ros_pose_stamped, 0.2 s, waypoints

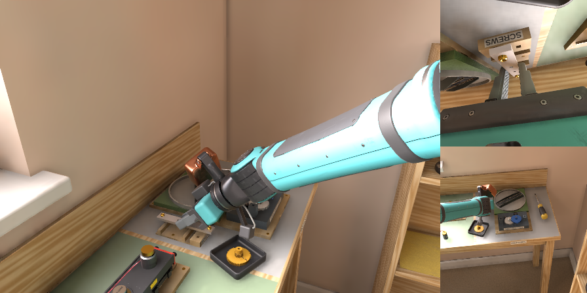R 642 -327 34, 73 -3 -68, 4 100 0, 19. Camera 338 214 494, 34 -84 -42, -93 -37 -1
pose: {position: {x: 0.6415, y: -0.3271, z: 0.0343}, orientation: {x: 0.018, y: 0.916, z: -0.006, w: 0.401}}
gripper: {position: 0.0190}

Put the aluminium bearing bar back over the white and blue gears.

pose: {position: {x: 0.6294, y: -0.3399, z: 0.0698}, orientation: {x: 0.068, y: 0.914, z: -0.032, w: 0.399}}
gripper: {position: 0.0001}
